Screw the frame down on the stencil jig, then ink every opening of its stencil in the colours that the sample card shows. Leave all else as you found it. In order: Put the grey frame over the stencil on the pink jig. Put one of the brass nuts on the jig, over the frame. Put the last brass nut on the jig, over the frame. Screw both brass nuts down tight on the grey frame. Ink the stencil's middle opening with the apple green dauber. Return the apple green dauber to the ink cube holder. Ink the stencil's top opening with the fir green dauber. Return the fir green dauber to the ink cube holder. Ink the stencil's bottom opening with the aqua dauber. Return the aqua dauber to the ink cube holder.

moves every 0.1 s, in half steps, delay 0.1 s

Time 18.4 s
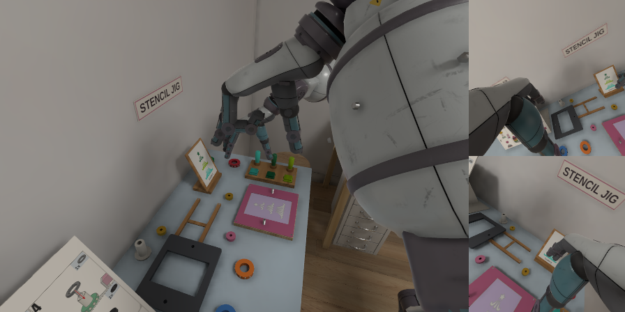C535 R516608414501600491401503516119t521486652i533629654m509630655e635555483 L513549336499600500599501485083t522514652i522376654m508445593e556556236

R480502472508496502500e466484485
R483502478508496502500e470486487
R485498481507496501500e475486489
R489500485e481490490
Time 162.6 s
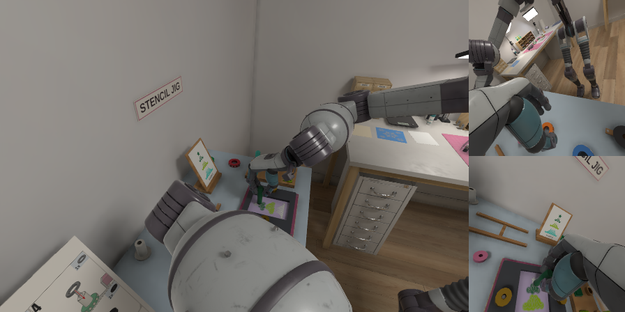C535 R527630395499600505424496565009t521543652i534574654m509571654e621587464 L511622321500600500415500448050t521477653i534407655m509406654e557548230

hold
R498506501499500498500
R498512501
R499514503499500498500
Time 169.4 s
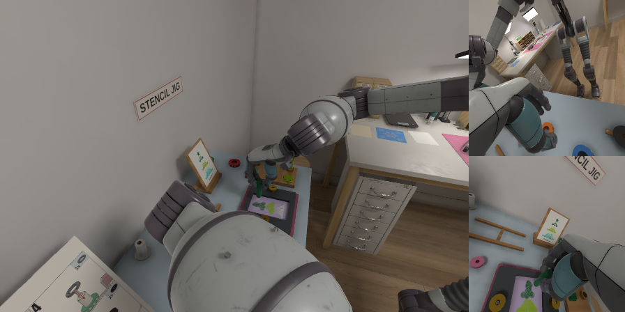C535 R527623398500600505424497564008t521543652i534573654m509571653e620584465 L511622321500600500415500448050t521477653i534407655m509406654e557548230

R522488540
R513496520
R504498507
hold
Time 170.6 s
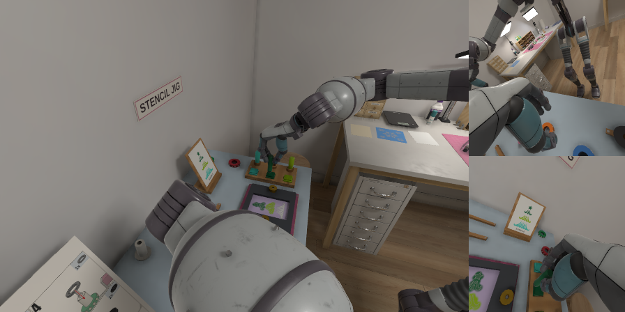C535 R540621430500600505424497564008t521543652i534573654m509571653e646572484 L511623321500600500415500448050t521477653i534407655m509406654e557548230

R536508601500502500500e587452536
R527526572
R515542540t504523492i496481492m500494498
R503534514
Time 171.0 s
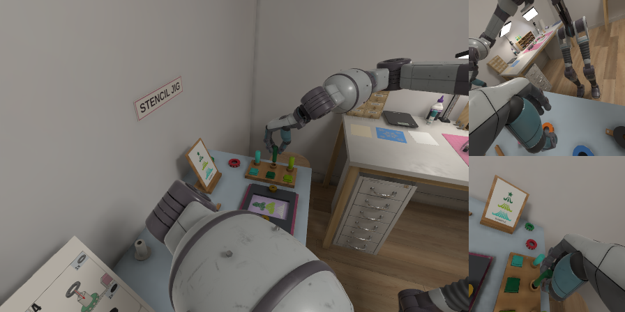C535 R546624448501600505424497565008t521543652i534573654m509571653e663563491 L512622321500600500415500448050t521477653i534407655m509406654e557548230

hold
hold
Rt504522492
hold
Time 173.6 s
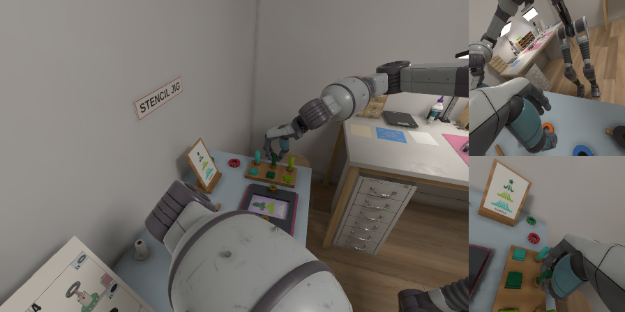C535 R546634449501600505424497565009t521543652i534573654m509571654e664566490 L511622321500600500415500448050t521477653i534407655m509406654e557548230

hold
Rt503515495i497487495m500497499
Rt501505499i499496499m500499500
Rt500499500i500501500m500501500
hold
Rt500499500m500501500
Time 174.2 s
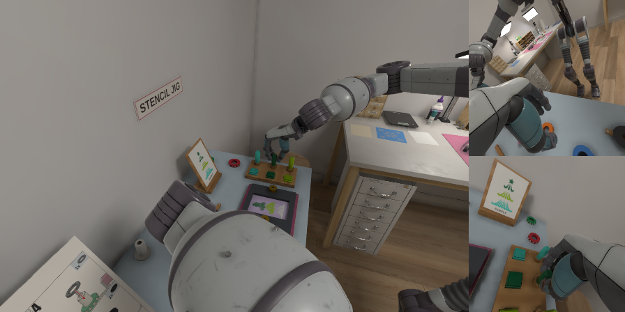C535 R546634449501600505424497565011t521542653i535575654m509572654e664566490 L511622321500600500415500448050t521477653i534407655m509406654e557548230

Ri500501500m500501500
Rt500498500i500503500m500503500
Rt500493500i500507500m500510500
Rt500489500i499511500m500514500
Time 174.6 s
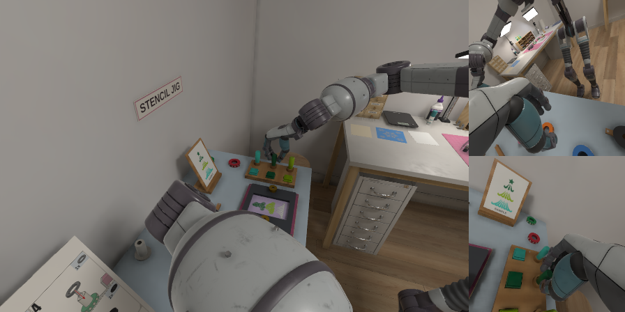C535 R546634449501600505424497565015t521540653i535577654m509574654e664566490 L511622321500600500415500448050t521477653i534407655m509406654e557548230

Rt500488500i499512500m500513500
Rt500491500m500509500
hold
hold
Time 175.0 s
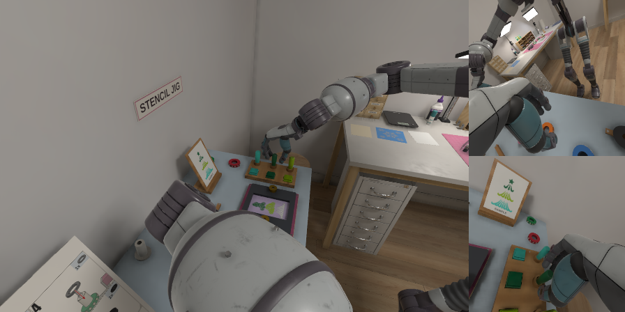C535 R546634449501600505424497565041t521528653i534589654m509589654e664566490 L511622321500600500415500448050t521477653i534407655m509406654e557548230

hold
hold
hold
R500494500
R500474500497500499500
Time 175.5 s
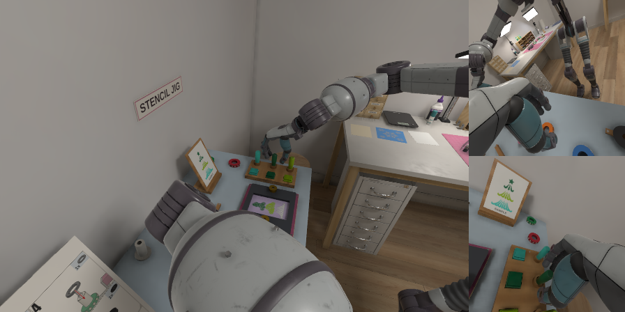C535 R546634449501600505424497565045t521525653i534591654m509591654e664566490 L511622321500600500415500448050t521477653i534407655m509406654e557548230

R497452502494500501500
R479448507494500501500
R458460512493500499500
R438482516e460506490
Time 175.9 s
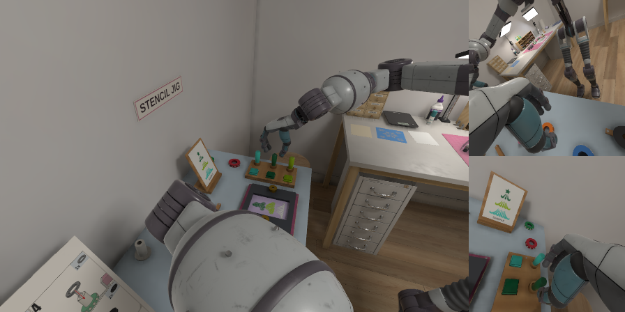C535 R544625449500600501424499565045t521525653i534591654m509591654e665564491 L511622321500600500415500448050t521477653i534407655m509406654e557548230

R428498519e451512486
R438514516
R456518511
R478512506
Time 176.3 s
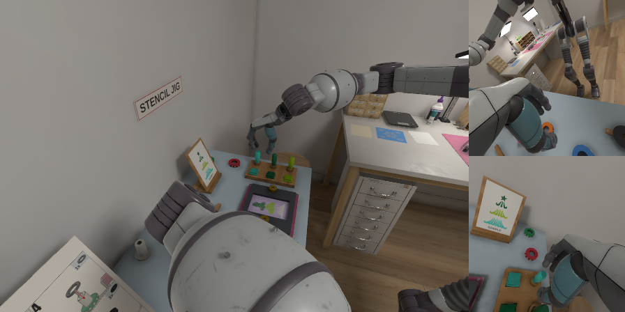C535 R531626453501600499424501565045t521525653i534591654m509591654e656566488 L511623321500600500415500448050t521477653i534407655m509406654e557548230

R493504504
hold
hold
R501516502t500501500m500499500
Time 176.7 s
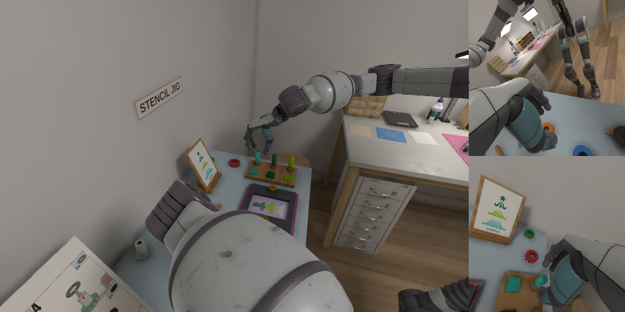C535 R529626454501600500424501565045t521525653i534591654m509591654e654568487 L511622321500600500415500448050t521477653i534407655m509406654e557548230

R503532505t500505500i500496500m500496500
R505538504t500508500i500492500m500492500
R502532503t500510500i500490500m500490500
R500518500t500510500i500489500m500489500
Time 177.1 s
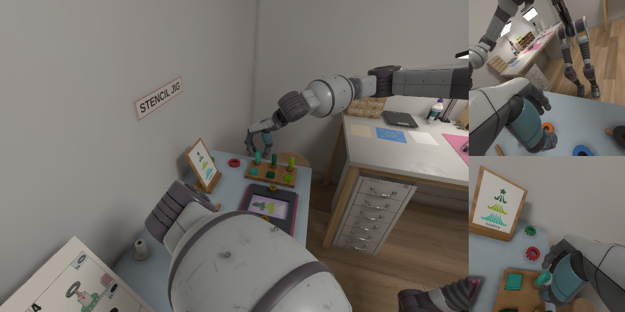C535 R530632454501600500424501565033t521531653i534585654m509585654e654569487 L511623321500600500415500448050t521477653i534407655m509406654e557548230

Rt500509500i500489500m500489500
R499500498t500508500i500496500m500496500
Rt500502500i500496500m500496500
Rt501503499i499497499m500498499
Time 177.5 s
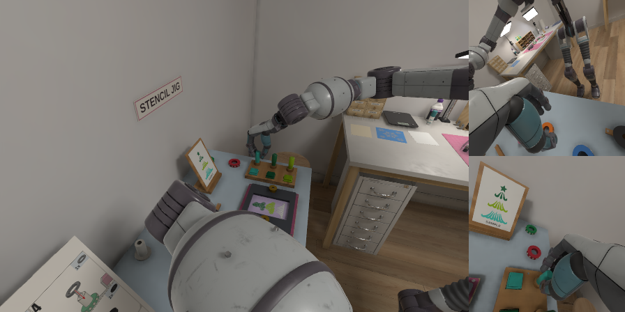C535 R529634454501600500424501565014t521541653i534575655m509575654e654570487 L511622321500600500415500448050t521477653i534407655m509406654e557548230

Rt502516494i498490496m499491496
Rt504529488i497485494m499486493
Rt504530487i497484494m499487494
Rt504531487i497482493m499486494
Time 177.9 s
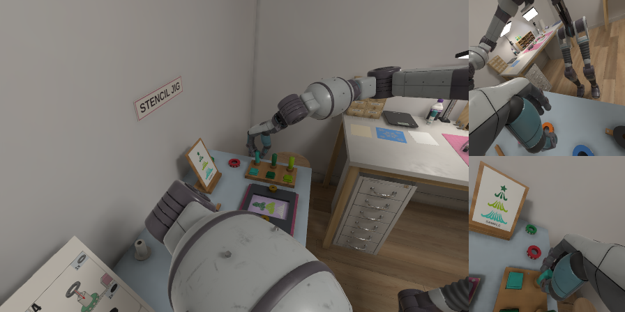C535 R529634454501600500424501565009t521544652i534574654m509572653e654570487 L511622321500600500415500448050t521477653i534407655m509406654e557548230

hold
Rt503529488
Rt503527489i497482494m500488495
Rt503526490i497483494m500489495
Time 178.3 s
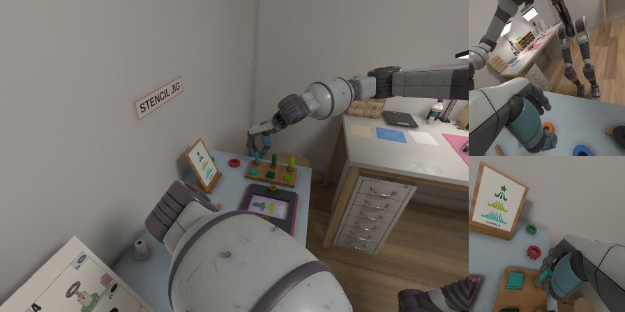C535 R529634454500600500424501565008t522544652i534574654m508571653e654570487 L511622321500600500415500448050t521477653i534407655m509406654e557548230

R500496500t502524490i497484494m500490495
R502478499t502522492i496486495m499491496
R501458497t502520493m499492496
R496448489t502519493i497487495
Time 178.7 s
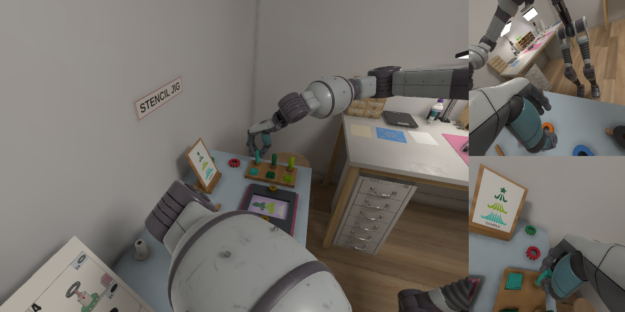C535 R530631454500600500424500565008t522544652i534574655m508571653e654570487 L511623321500600500415500448050t521477653i534407655m509406654e557548230

R490454474m500493496e480488497
R482474448t501518494m500493497
R476496429t502519493
R480522436t502521492
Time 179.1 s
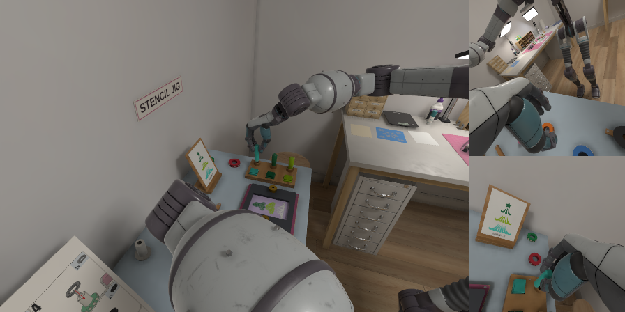C535 R527623447500600499424501565009t521543652i534574654m508571653e651568486 L511622321500600500415500448050t521477653i534407655m509406654e557548230

R486532459
R496528484i497486495m500492496
R500514496
R500506500
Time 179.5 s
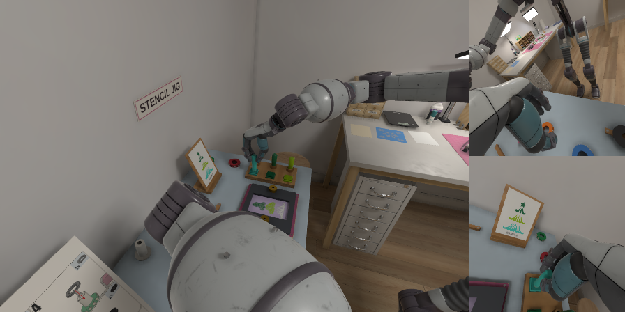C535 R525629439501600500424501565008t521544652i534574654m509571653e644574482 L511623321500600500415500448050t521477653i534407655m509406654e557548230

R500510500
R500510500
hold
R500510500t502522492i497485495
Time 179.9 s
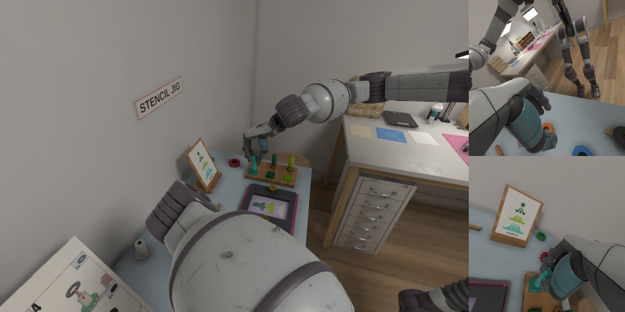C535 R525629439500600500424500565008t521544652i534574654m509571653e644574482 L511622321500600500415500448050t521477653i534407655m509406654e557548230

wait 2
R500506500
R500502500
R500494500
R503486496
R513470482505500504500t502521493e500488504
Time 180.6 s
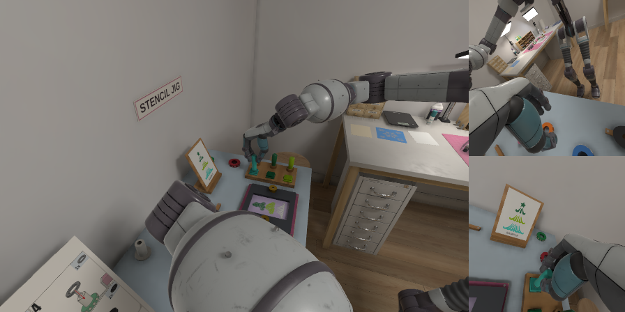C535 R525628439501600500424501565008t521544652i535573655m509571653e644574482 L511623321500600500415500448050t521477653i534407655m509406654e557548230

R525462459507500508500e500488504
R540470432506500506500
R547486412t502520493i496486495m500493497
R551498403
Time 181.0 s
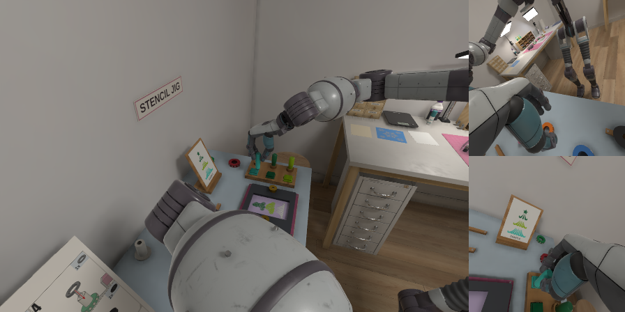C535 R529622432496600503424495565009t521543652i535573655m509571653e644573483 L511622321500600500415500448050t521477653i534407655m509406654e557548230

R552500400t502519493
R554500399t502518494i497486495e466524476
R554500399m500494498e461524471
R549508408e464530468
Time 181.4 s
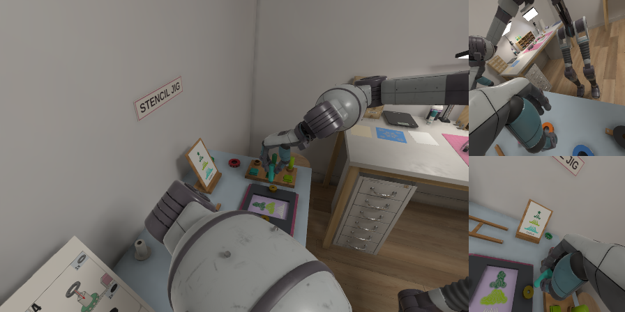C535 R540622412496600503424495565009t521543652i534574655m509571653e639578479 L511623321500600500415500448050t521477653i534407655m509406654e557548230

R543522421e471536468
R527540450e485532477
R511546478e498524488
R503534496t501517494i498487495
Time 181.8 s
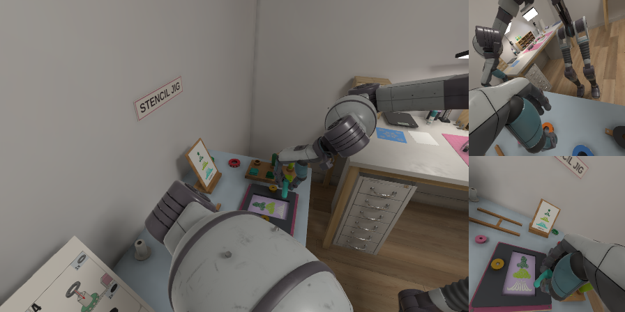C535 R548625396496600503424495565009t521543652i534574655m509571654e634584473 L511623321500600500415500448050t521477653i534407655m509406654e557548230

R501512502500498500500
hold
R500500500
hold
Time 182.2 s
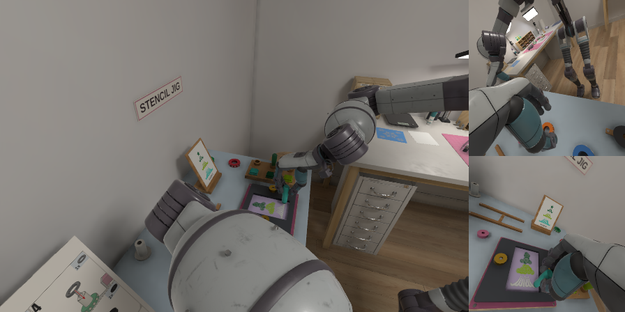C535 R549630396496600504424495564009t521543652i535573654m509571654e634586473 L511622321500600500415500448050t521477653i534407655m509406654e557548230

hold
hold
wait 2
R499506498502500499500
R499512498
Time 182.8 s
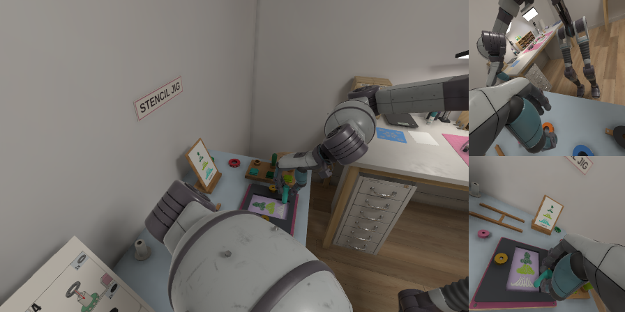C535 R549630396497600503424495564009t521543652i535573654m509571654e634586472 L511622321500600500415500448050t521477653i534407655m509406654e557548230

R501516497502500499500
R502512499
R500508500
R501504502
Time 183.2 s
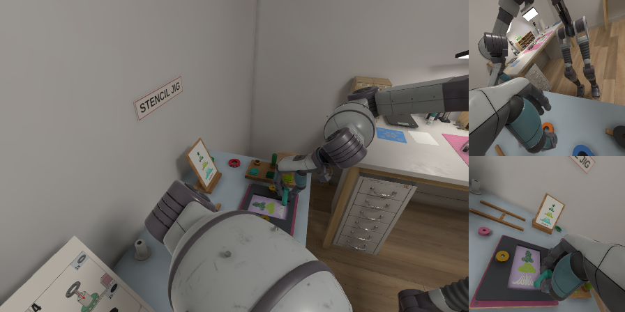C535 R548632395497600505424495564009t521543652i535573654m509571654e634587472 L511622321500600500415500448050t521477653i534407655m509406654e557548230

R500500500t502518494i497487495
R500496500
R498500501
R498506501
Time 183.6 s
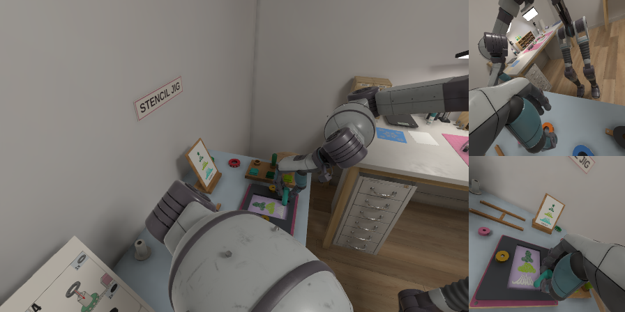C535 R549632395497600504424495564009t521543652i535573654m509571654e634587472 L511623321500600500415500448050t521477653i534407655m509406654e557548230

hold
hold
R500496500
R499486498
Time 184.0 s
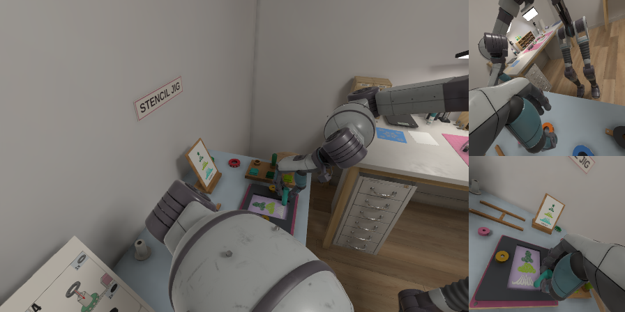C535 R548632395497600505424495564009t521543652i535573654m509571654e634587472 L511622321500600500415500448050t521477653i534407655m509406654e557548230

R498486492
R496492484
R498504488
R499510494
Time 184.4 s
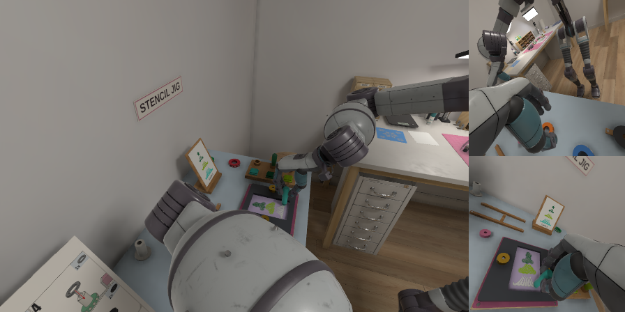C535 R548630394497600504424495564009t521543652i535573654m509571654e632587471 L511622321500600500415500448050t521477653i534407655m509406654e557548230

R500514500
R500512500e498498501
R500508500
hold
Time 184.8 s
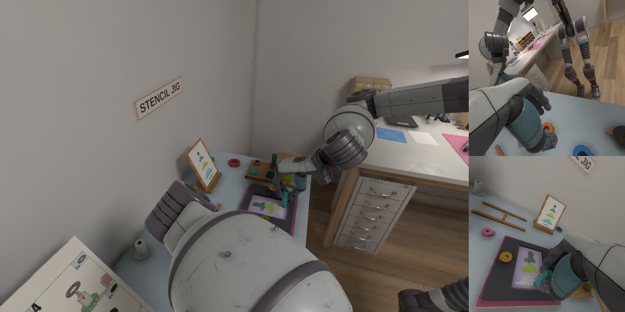C535 R548632393497600505424495564009t521543652i535573654m509571654e632588470 L511622321500600500415500448050t521477653i534407655m509406654e557548230

R500500500
R500496500
R498500501
R498506501
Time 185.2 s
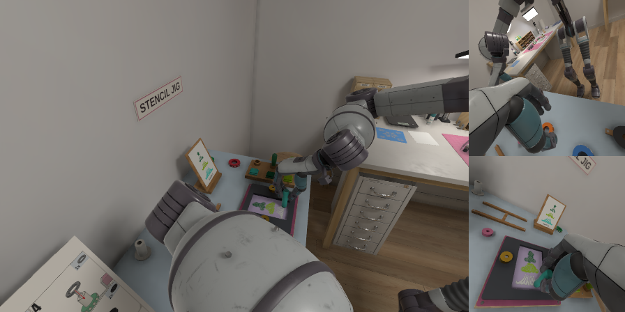C535 R548632393497600505424495564009t521543652i535573654m509571654e632588470 L511623321500600500415500448050t521477653i534407655m509406654e557548230

Rt503518494i496486494
hold
R500496500
R498486501t503520493i497485494m499494497
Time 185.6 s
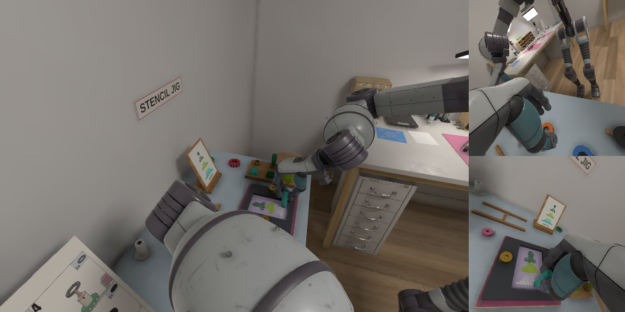C535 R548632393497600505424495564009t521543652i534573654m509571654e632588470 L511622321500600500415500448050t521477653i534407655m509406654e557548230

R490486499
R484492495t503521493i497484494m500493497
R486504496t503522492m500493497
R495510498
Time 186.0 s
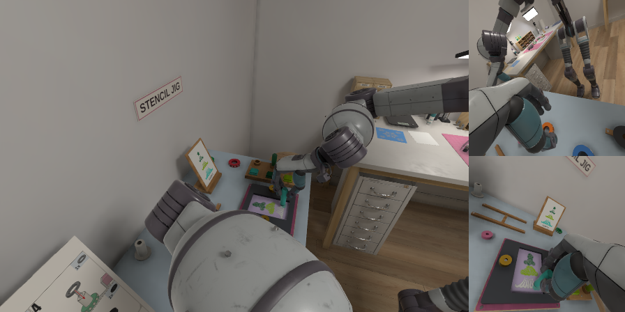C535 R546630393497600504424495564009t521543652i533574654m508571653e630587470 L511622321500600500415500448050t521477653i534407655m509406654e557548230

R500514500
R502512499
R500508500
R500504500
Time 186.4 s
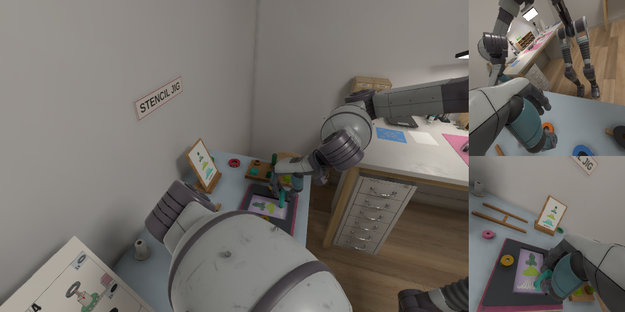C535 R545632393497600504424495564009t521543652i533574654m508571653e630588469 L511622321500600500415500448050t521477653i534407655m509406654e557548230

R500500500
R500496500
R500502500
R500506500
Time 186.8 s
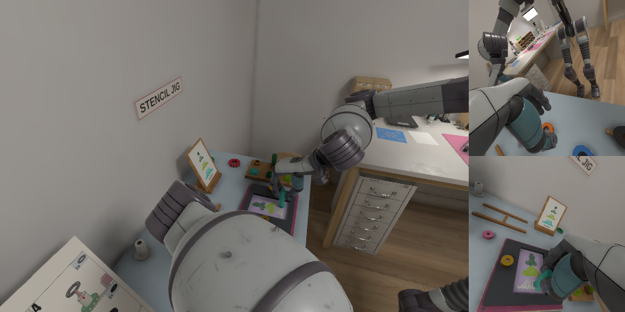C535 R546632392497600505424495564009t521543652i533574654m508571653e630588469 L511623321500600500415500448050t521477653i534407655m509406654e557548230

R501506502
hold
R500496500t503521493
R501486497e494490501
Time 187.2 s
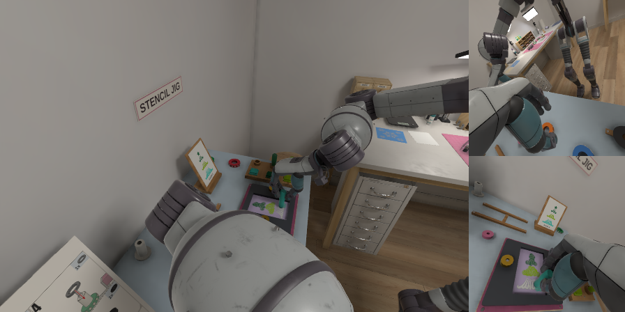C535 R546632393497600505424495564009t521543652i533574654m508571653e631589469 L511622321500600500415500448050t521477653i534407655m509406654e557548230

R507486492
R511490487
R512498489
Rt502520493m500494497
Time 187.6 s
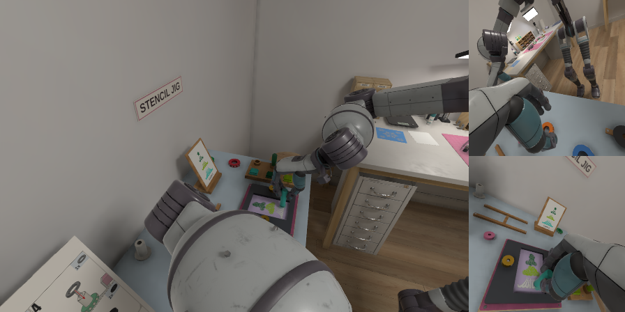C535 R547630391497600504424495564009t521543652i533574654m508571653e630588469 L511623321500600500415500448050t521477653i534407655m509406654e557548230

hold
hold
R500508500499500498500
R499512498498500497500
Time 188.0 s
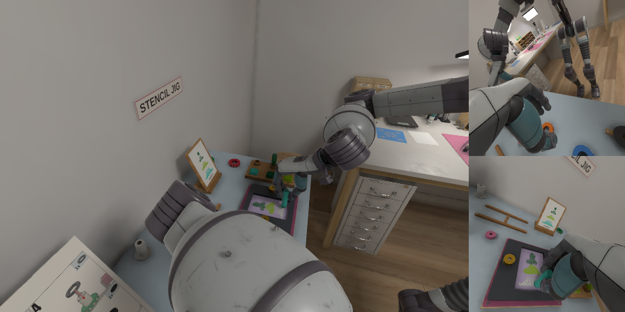C535 R547630391497600504424495564009t521543652i533574654m508571653e630588469 L511622321500600500415500448050t521477653i534407655m509406654e557548230

R499514498
R500512500
hold
hold
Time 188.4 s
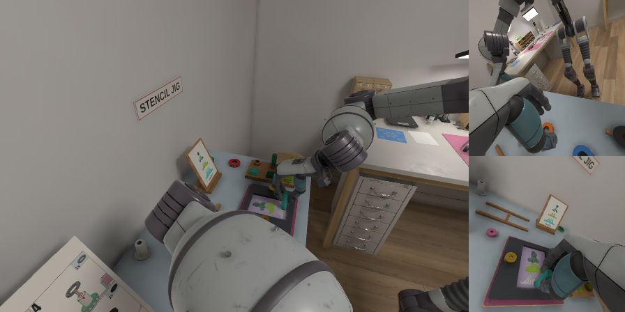C535 R547632390499600504424497564009t521543652i533574654m508571653e630589468 L511622321500600500415500448050t521477653i534407655m509406654e557548230

R500500500
R499496498
R499500498
R500508500
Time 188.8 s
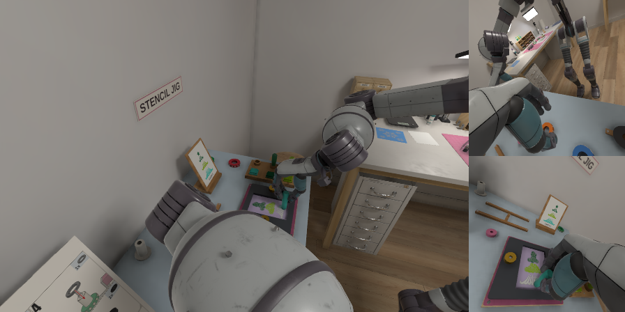C535 R547632390499600504424497564009t521543652i533574654m508571653e630589468 L511623321500600500415500448050t521477653i534407655m509406654e557548230

hold
hold
R500496500
R499486498
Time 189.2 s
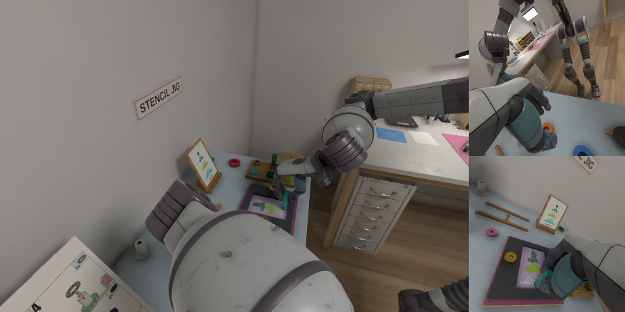C535 R547632390498600504424496564009t521543652i533574654m508571653e630589468 L511622321500600500415500448050t521477653i534407655m509406654e557548230

R496486489
R494492481e480500488
R494504485e485502490
R497510495e495502496
